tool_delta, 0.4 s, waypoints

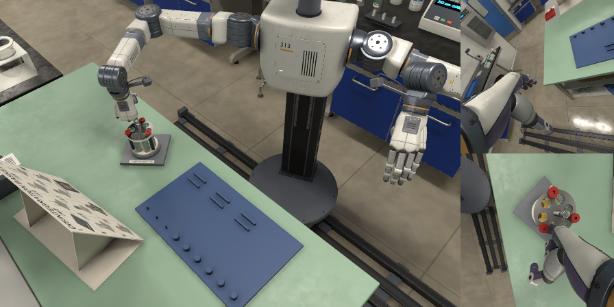R -393 896 1049, -1 66 75, 2 75 -66, 58, tips 15 17 107, 25 138 104, 5 41 64, -10 38 59, -21 38 54. L 374 750 635, 0 100 0, 37 0 93, 96, tips 15 12 123, 21 -105 124, 4 -107 125, -13 -106 122, -28 -105 102. Base. Camera 1008, -4 74 67, 100 6 0

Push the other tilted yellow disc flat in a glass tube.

R499497497501500500499t500500500i500499501m500500500r500500500l501500500 L500500500t500500500m500499500r500501500l500500500 B500500500
